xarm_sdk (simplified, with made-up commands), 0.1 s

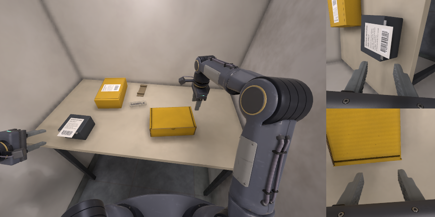R 556 -169 143, 2 0 -100, 100 5 2, 56. L 349 506 147, 76 -10 -64, -64 8 -77, 42. Base. Head 0 46. Camera 52 2 630, 69 0 -72, 0 -100 0
right.set_servo_cartesian([555.9, -169.4, 142.6, 178.6, 0.2, 92.8])
right.set_gripper_position(433)
left.set_servo_cartesian([348.6, 505.6, 146.6, -129.9, -0.3, -97.6])
left.set_gripper_position(326)
base.move(0.0, 0.0, 0.0)
head.move(0.0, 46.1)

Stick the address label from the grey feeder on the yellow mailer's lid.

left.set_servo_cartesian([367.6, 488.6, 127.4, -129.9, -0.3, -97.6])
